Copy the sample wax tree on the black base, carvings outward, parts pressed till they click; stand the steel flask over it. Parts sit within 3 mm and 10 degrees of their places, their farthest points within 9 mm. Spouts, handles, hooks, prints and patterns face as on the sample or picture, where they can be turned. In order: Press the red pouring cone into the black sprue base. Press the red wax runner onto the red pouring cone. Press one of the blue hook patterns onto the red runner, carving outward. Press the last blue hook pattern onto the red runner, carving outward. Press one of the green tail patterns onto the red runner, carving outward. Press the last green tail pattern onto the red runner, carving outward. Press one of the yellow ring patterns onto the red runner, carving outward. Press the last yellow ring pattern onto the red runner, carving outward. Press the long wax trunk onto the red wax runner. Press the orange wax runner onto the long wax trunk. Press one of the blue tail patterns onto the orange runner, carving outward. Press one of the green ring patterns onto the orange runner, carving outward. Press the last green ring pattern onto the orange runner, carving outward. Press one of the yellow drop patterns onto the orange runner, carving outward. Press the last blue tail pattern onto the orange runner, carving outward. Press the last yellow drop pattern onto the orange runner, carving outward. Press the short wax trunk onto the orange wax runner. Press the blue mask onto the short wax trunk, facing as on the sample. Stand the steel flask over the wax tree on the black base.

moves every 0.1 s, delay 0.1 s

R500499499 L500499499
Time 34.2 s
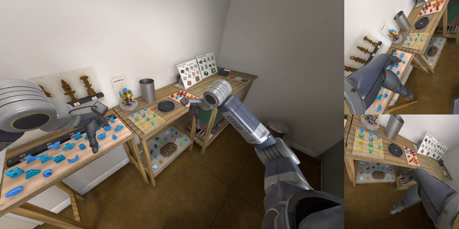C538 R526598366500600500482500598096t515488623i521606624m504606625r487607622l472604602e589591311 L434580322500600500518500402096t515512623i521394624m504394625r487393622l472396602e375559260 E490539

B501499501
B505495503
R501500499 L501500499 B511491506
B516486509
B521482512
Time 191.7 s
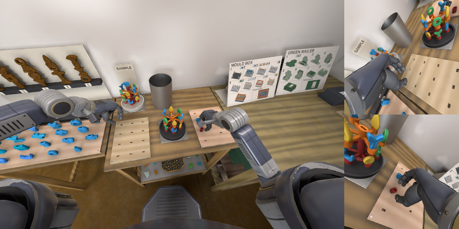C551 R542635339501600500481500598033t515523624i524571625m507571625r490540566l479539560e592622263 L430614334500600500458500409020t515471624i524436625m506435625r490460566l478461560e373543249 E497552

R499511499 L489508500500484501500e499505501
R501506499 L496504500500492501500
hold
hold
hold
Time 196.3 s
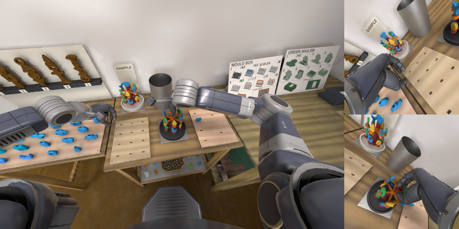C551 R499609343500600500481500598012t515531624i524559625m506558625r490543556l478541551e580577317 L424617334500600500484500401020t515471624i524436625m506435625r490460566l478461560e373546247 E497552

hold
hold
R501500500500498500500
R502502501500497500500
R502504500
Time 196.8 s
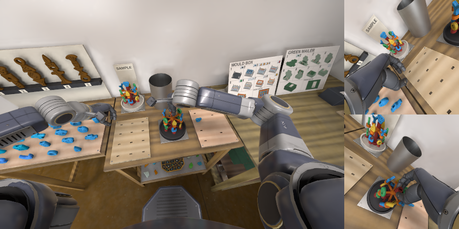C551 R499609343500600500480500598012t515531624i524559625m506558625r490543556l478541551e581577317 L424617334500600500484500401020t515471624i524436625m506435625r490460566l478461560e373546247 E497552

R501505499
R501505499
R501505499
R501504499
hold
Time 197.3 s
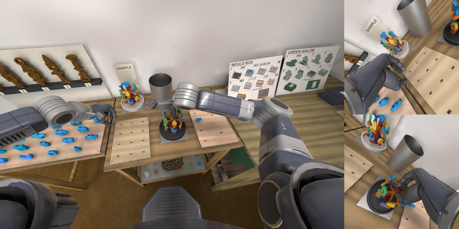C551 R499612343500600500479500598012t515531624i524559625m506558625r490543556l478541551e582579316 L424617334500600500484500401020t515471624i524436625m506435625r490460566l478461560e373546247 E497552

R501500499
Rt500511497i499497499m499493497
R501501499t500514496i499495498m499491496
R501504499t502523492i498491497m499487494
R501507499t503529488i498488495m500485492
R501510499t503531486i497487495m500484491
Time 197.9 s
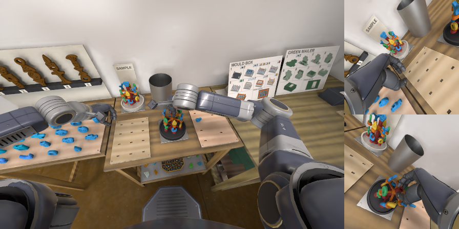C551 R499612344500600500479500598010t515532624i524558625m505557625r490543556l478541551e582579316 L424617334500600500484500401020t515471624i524436625m506435625r490460566l478461560e373546247 E497552

R501512499
R501512499t503532486i497487494m497484492
hold
hold
hold
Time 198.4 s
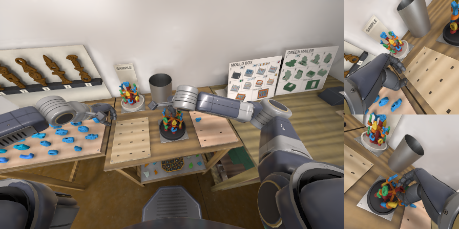C551 R499613344500600501479499598008t515533623i525557624m504556624r490543556l478541551e582580317 L424617335500600500484500401020t515471624i524436625m506435625r490460566l478461560e373546249 E497552

R502504499t503524491i497490497m501489495
R502498499t501508498i499497499m501497499
R501498500t500499500i500501500m500501500
Rt500498500i500501500m500502500
Rt500498500i500503500m499503500
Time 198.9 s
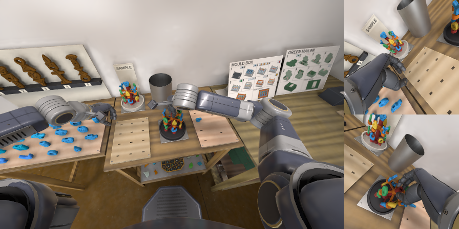C551 R499613343500600499479501598012t515530624i524558624m504558625r490543556l478541551e582580316 L424617334500600500484500401020t515471624i524436625m506435625r490460566l478461560e373546247 E497552

Rt500497500i500504500m499504500
Rt500495500i500508500m501508500r500499502l500499501
R501499499m502507500r500498506l500498505
Rt500498501i499504501m502505501r500498506l500499504
R501498499i499502501m501503501r500499502l500499503
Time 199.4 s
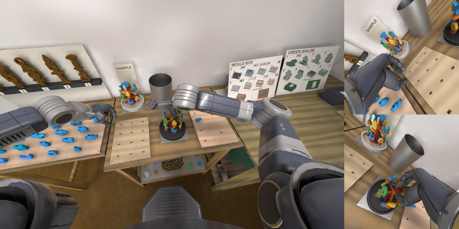C551 R499613343500600500479500598026t515525624i524567624m505566625r490541560l478540554e582580316 L424617334500600500484500401020t515471624i524436625m506435625r490460566l478461560e373546247 E497552

R501492499r500500502l500500502e502494501
R503485499m501501500r500501503e502489502
R513479502l501500502
R526478506r500500502
R540492510l500500502
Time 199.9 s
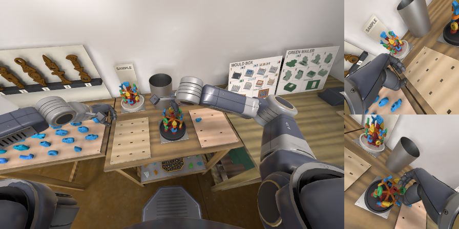C551 R503606345500600500479500598028t515525625i523568625m506568625r490541565l479539558e584577316 L424617334500600500484500401020t515471624i524436625m506435625r490460566l478461560e373546247 E497552

R548511512500501500500r500499501l500500502e541512470
R550523512e539517464
R547528512e534519462
R542533511501501500500e527521462
R537537509e520521464
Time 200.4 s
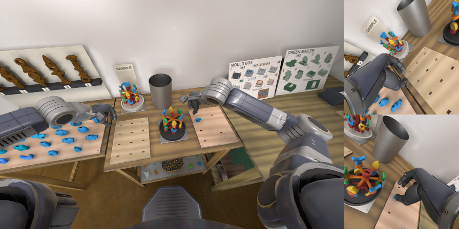C551 R527615352500600500480500598028t515525625i523568625m506568625r490540566l479539560e602583300 L424617334500600500484500401020t515471624i524436625m506435625r490460566l478461560e372546247 E497552

R527541506500501500500e512522470
R517542504e505521478
R508537502e500518485
R503529500e498514490
R500520498e498509494
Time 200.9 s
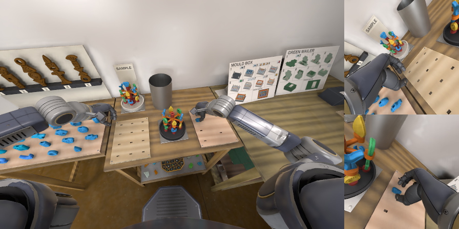C551 R538636355500600500481500598028t515525625i523568625m506568625r490540566l479539560e608594286 L424617334500600500484500401020t515471624i524436625m506435625r490460566l478461560e372546247 E497552

R500512498
R500505499
hold
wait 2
Rt500507500i500495500m500495500
R501499500
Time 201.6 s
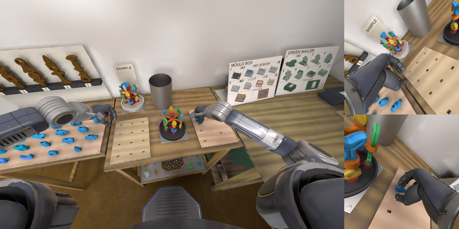C551 R538641355500600500481500598028t515525625i523568625m506568625r490540566l479539560e608597284 L424617334500600500484500401020t515471624i524436625m506435625r490460566l478461560e373546247 E497552

Rt500506500i500495500m500495500
Rt500506500i500495500m500495500
R500499499t500506500i500495500m500495500
Ri500495500m500495500
Rt500503499i500499500m500499500
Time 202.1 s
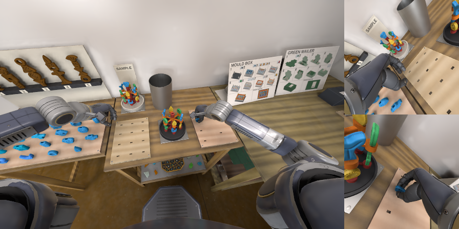C551 R538641355500600500481500598010t515535625i524560626m506560626r490540566l479539560e608597284 L424617334500600500484500401020t515471624i524436625m506435625r490460566l478461560e373546247 E497552

Rt501507498i500497499m500497499r500500499l500500499
Rt501512496i499494498m500495498r500500497l501500497
Rt501514495i499492497m499493496
Rr500500497l501500497
Rm499493497r500500497
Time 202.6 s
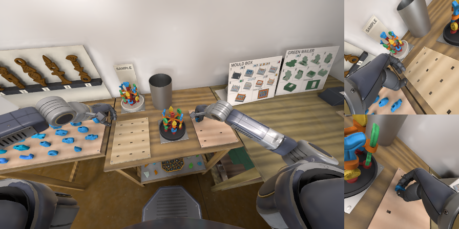C551 R538641355500600500481500598004t515539624i524557625m506558625r490540563l479539557e608597284 L424617334500600500484500401020t515471624i524436625m506435625r490460566l478461560e373546247 E497552

R500496499l500500498
R500489499r500500497l500500498
R496477498
R488465495r500501497l500501498
R480457493e494480526
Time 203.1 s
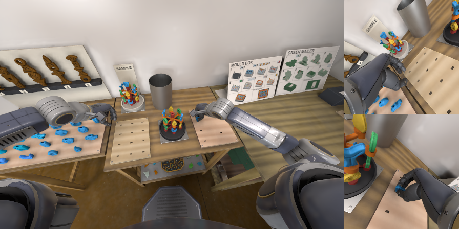C551 R537636355500600500481500598003t515539624i524557625m506558625r491540559l479539554e608595285 L424617334500600500484500401020t515471624i524436625m506435625r490460566l478461560e372546247 E497552

R474453491e489476533
R471453490r499501499l500501498e484475535
R470453490e480474535
R471453491e477472534
R471454490r500501499e474471532
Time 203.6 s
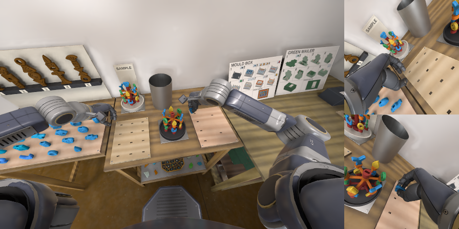C551 R523611350500600500481500598003t515539624i524557625m506558625r490541557l478541551e601582302 L424617334500600500484500401020t515471624i524436625m506435625r490460566l478461560e373546247 E497552

R470454490e470469530
R469454490e468467527
R469469490
R468496489
R475519491
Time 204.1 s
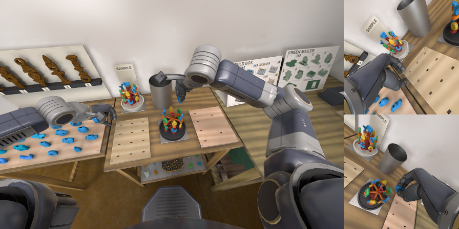C551 R508589346500600500481500598003t515539624i524557625m506558625r490542556l478541551e584566317 L424617334500600500484500401020t515471624i524436625m506435625r490460566l478461560e373546247 E497552

R487533495
R497533498e502517497
R501524499e506512496
R502513499
hold
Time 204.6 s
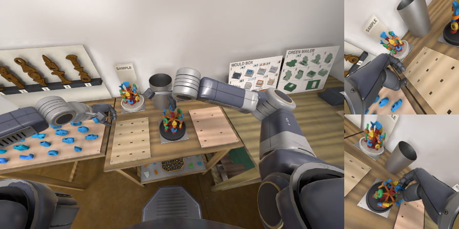C551 R499601343501600500481500598003t515539624i524557625m506558625r490542556l478541551e580572318 L424617334500600500484500401020t515471624i524436625m506435625r490460566l478461560e373546247 E497552

hold
hold
L501499499
R501500499
R501502499500502500500
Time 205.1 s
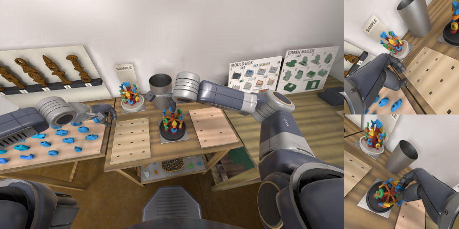C551 R499603343500600500481500598003t515539624i524557625m506558625r490542556l478541551e580573318 L424618334500600500484500401020t515471624i524436625m506435625r490460566l478461560e373546247 E497552

R501504499
R501504499
R502505499
R502506499
R501505498
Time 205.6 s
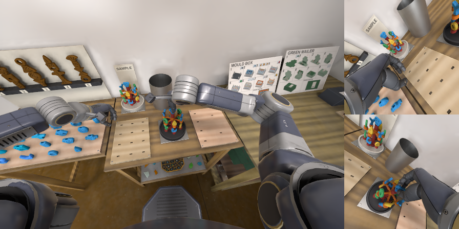C551 R499606343500600500483500599003t515539624i524557625m506558625r490542556l478541551e580575318 L424618334500600500484500401020t515471624i524436625m506435625r490460566l478461560e373546247 E497552

hold
hold
hold
R501503499t503522491i497489496m500490495
R501507499t505531485i497484493m499485492
R502509498i497484493
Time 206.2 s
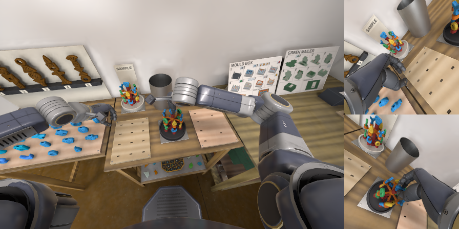C551 R499607343500600500483500599003t515539624i523557625m506557625r490542556l478541551e580576318 L424618334500600500484500401020t515471624i524436625m506435625r490460566l478461560e373546247 E497552

R502511498t505531484r500501500
hold
Ri497486494
hold
hold
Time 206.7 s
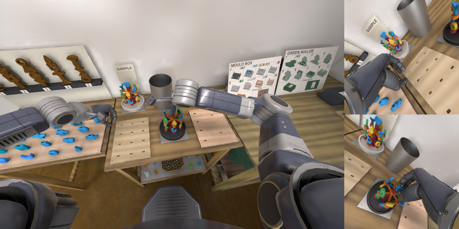C551 R499608344500600501483499599002t514539624i524556625m503556624r490543556l478541551e580577318 L424618335500600500484500401020t515471624i524436625m506435625r490460566l478461560e373546248 E497552

R502504498t504524490i498489496m502489495 L504494503500503501500t500505500i500495500m500495500
R502499498t501509498i499496499m501496499 L507487508500507503500t500507500i500493500m500493500
R502499499t500499500i500501500m499500500 L514481519502514506500e503500521
R502499499t500498500i500502500m498502500e501496501 L522478528503520508500e504507533
R501493498t500498499i500503499m499503499 L527477534504524510500
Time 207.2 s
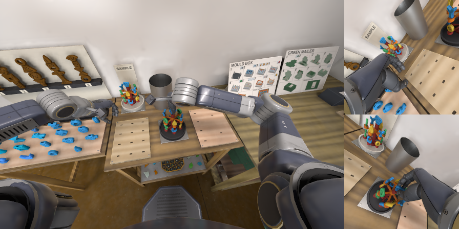C551 R499607343500600500483500599004t514538624i524557625m504557625r490543556l478541551e580576318 L427613339495600502473500404032t514477624i524430625m506429625r490460566l478461560e374545252 E497552

R501485501501499500500t500497500i500504500m499504500 L529477538505526510500e510507545
R500477512502489496500t500493500i500505500m501506500r500498503l500500503 L530478539507526510500e512516545
R499474525503478490500i500504501m502504501r500497504l500499503 L529479539508526509500e515513542
R498478539505468487500t501497500r500498507l501498506 L528479539509527508500e518508539
R497486548507462486500t501495500i500504500m502503500l500499503 L528479540510527507500e521507538
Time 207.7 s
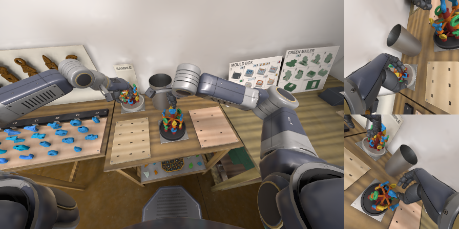C551 R499598349507600503467500594018t514530624i524563625m504564625r490541559l478541553e580568319 L441601360481597517432500427034t514478624i524429625m506429625r490460566l478461560e379550275 E497552

R498491551511460487500t501493500i500507500m502507500r500500504l500500503 L528480539510526507500
R499493551513459488500i500507500l500500502 L527481538511526506500
R501494549514461491500t500496500r500500502 L526483538511526504500
R500496547515462493500e500501500 L525487537511524503500
R501499544515465495500l500500501e497505501 L522498532511522502500
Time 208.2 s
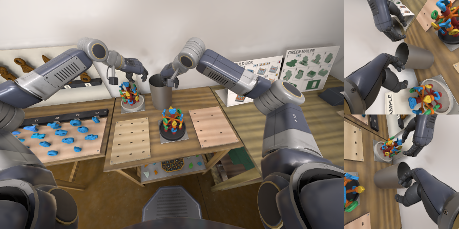C551 R498593377518593532412501548033t515523624i524571625m506571625r490540565l478540558e580565319 L455590383486589543405500468034t514478624i524429625m506429625r490460566l478461560e391555294 E497552

R502500540514469498500e493513502 L518509527510520502500
R501505528511477499500 L511514517507514501500
R500506515508485500500 L504513506504507500500
R500505505504492500500 L500508499502503500500
hold
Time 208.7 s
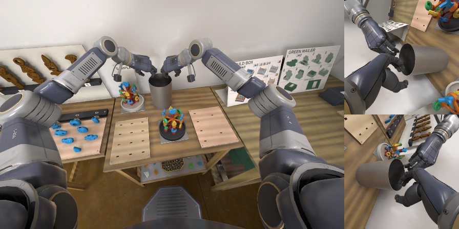C552 R497593396500583556400500501034t515522624i524571625m506571625r490540566l478540559e578570319 L464593396499582557400500498034t514478624i524429625m506428625r490460566l478461560e401564303 E497552

hold
hold
hold
hold
L501499499
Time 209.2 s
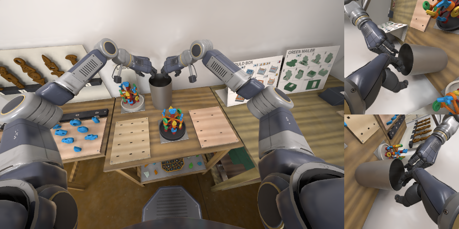C551 R497594397499582557400500499034t515522624i524571625m506571625r490540566l478540559e578571319 L464594396500582557400500499034t514478624i524429625m506428625r490460566l478461560e401565303 E497552

L502499499
hold
hold
hold
R500509499 L500509498e501502501
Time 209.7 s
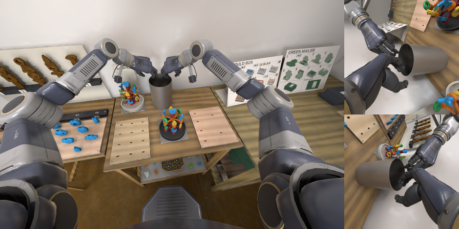C551 R497594397499582557400500499034t515522624i524571625m506571625r490540566l478540559e578570319 L464594396500582557400500499034t514478624i524429625m506428625r490460566l478461560e401565303 E497552

R500518498 L500519498
R500524498 L500524499
R500523499t500504500i500496500m500496500 L500523499t501497500i500504500m500504500
R501518499t500505500m500495500 L500517499t501496500i500505500m500505500
R501511499i500496500 L500511498i500505500
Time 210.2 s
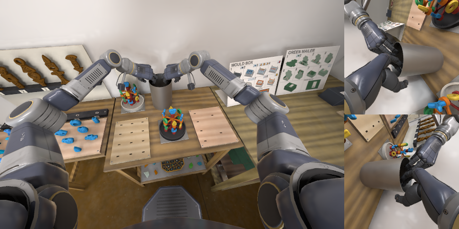C551 R497604396499582557400500498032t515523624i524571625m506570625r490540566l478540559e578576318 L464604396500582557400500499032t515477624i524430625m506429625r490460566l478461560e401570302 E497552

Rt500504500i500496500m500496500 L500505498t500497501i500504500m500504500
Ri500498500m500498500
R500499498t501514496i499493498m500493497r500500498l501500499 Lt500500501i500501500m501500500
Rt500504500i500495500m500495500r500500501l501499501 Lt500492498i499505499m500504499r500500499l500499499
Ri500497501r500500501 Lt500496500i500503500m500503500r500500501l501500500
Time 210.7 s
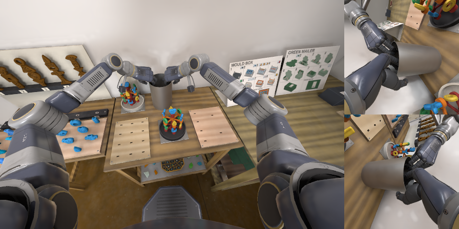C551 R497607396499582557400500499012t516535623i523562624m506562624r490540565l479539559e578578318 L464607396500582557400500499022t515473625i524436625m507435625r490460566l478461560e401572302 E497552

Rt499498502i501498501m500498502l500500501 Lt500495500i500504500m500504500r500500501
Rt500502501i500495500m500496501 Lt500498501i500503501m500504501
Rt500504500i500494500m500495500 Lt500496500i500504500m500504500
Rt500505500i500495500m500494500 Lt500495500i500505500m500505500
Rt500505500i500494500m500494500 Lt500495500i500506500m500505500
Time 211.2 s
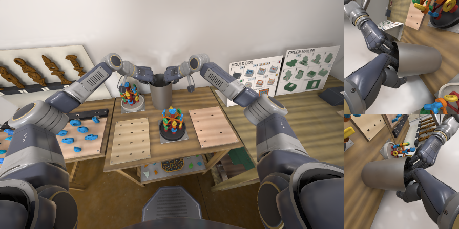C551 R497607396499582557400500499005t515536624i524556626m506556626r490540566l479539560e578578317 L464607396500582557400500499008t515465625i523442626m506442625r490460566l479461560e401572302 E497552

Rt500504500i500495500m500499500 Lt500495500i500505500m500505500
Rt500505498i499497499m499496498 Lt500495500i500501500m500500499
Rt502518493i498492496m499490495r500500497l500500498 Lt500495498i499504498m499504498r500500499
Rt503528486i496486493m499484491 Lt501483493i498510496m499509495r500500497l500500498
Rt504531484i496484492m498483490r500500497l501500497 Lt503473486i496517492m499516492l500500497
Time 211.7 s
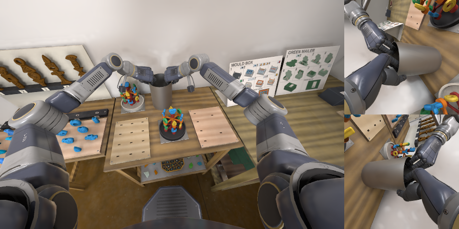C551 R497607396499582557400500498000t515540624i524553625m506553626r490540565l479539559e578578318 L464607396500582557400500499000t515459624i524446626m506444625r490460566l479461560e401572302 E497552

R501497499m500483490r500500497 L500497498t504470484i496518492m499516491r500500497
R501492499t505531484r500500497l501501497 L500493498i496518492r500500497l501499497
R501485498r500500497e499489503 L500484499m497516492r500500497e501489503
R501476498r500500497l500500498 L500475499r500500497l501499498
R501467497r500500497l500500498 L499466499m502516491r500500497l500500498
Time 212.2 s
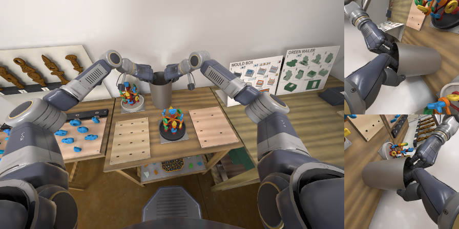C552 R497603396499582557400500499000t516540624i526552625m506553625r491540560l479540555e578576318 L464603396500582557400500500000t513458624i521447625m503445625r490460561l479460555e401570302 E497552

R501458497 L499458499
R501452498i493484492r499501498l500501498e494473506 L499452499r500499497l500500498e504473506
R501450498e492470505 L499449499e507470504
R501449497e491470504 L500448498e508472504
R502449496i491484492r500501499l500501499e490471503 L500448497r499499499l500499499e509473503
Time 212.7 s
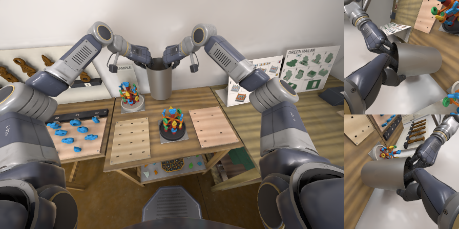C552 R497580396499582557400500499000t517540624i529552625m506552625r490541557l479541552e577564320 L464580396500582557400500500000t514458624i522447625m503445625r491459557l479460552e402557304 E497552

R504451490e495473501 L502450491e507474501
R507455480e504477497 L506455481e502476497
R511464469r500502499e514483493 L510464470m501517491r500499499l500499499e494480491
R514475459e523491489 L513475460e487487487
R516486454e528497487 L515485454e484492485
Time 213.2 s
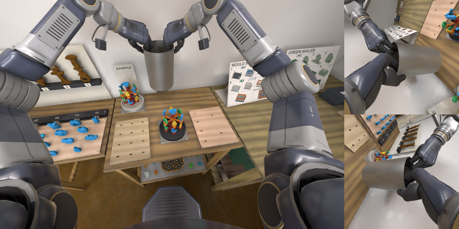C552 R499559389499582557400500498000t515540624i520552625m506553625r490542556l478542551e578551319 L467559388500582557400500499000t514458624i522447625m505446625r490458556l478459551e402544301 E497552

R516493453e529501485 L515493452e485502488
R516498453e528503484 L515499452t503471485m496515492r500499500e487507490
R516500453e527503483 L515500452e490512494
R516500453e524503483 L515499453
R516499454e523503482 L515499453e495505496
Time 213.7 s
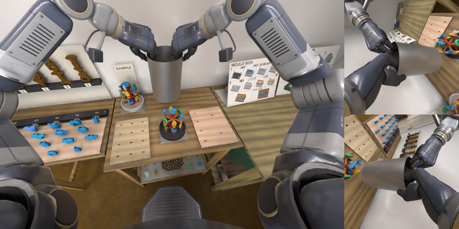C551 R509555362499582558400500498000t515540624i520552625m506553625r490543556l478542551e594551310 L476555362500582558400500499000t515458624i522447625m509446625r490457556l478458551e394545295 E497552

R514500458 L513499457e498508500
R512500466 L510499466
R508499476t503530484i499484492 L507500475
R506500483 L505500482m496516491
R504500489 L502499489
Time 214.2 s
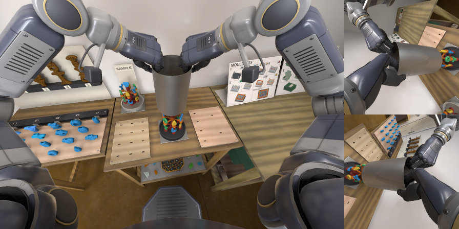C551 R514555345499582558400500498000t516540624i525552625m506553625r490543556l478542551e604552303 L482556344500582558400500499000t515458624i522447625m509446625r490457556l478458551e391547294 E497552

Ri493486493 L500499495
R500499498500500499500
hold
Rt503530485i498484493
R500500498 L499501499
